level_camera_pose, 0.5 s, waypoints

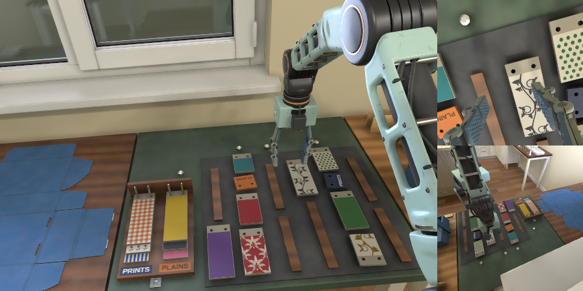R 162 636 739, -1 100 0, 100 1 6, 68. Camera 703, -3 62 78, 100 5 0
R540659435499600500600501506068

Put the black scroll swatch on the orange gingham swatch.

R548662437499600500600501506068
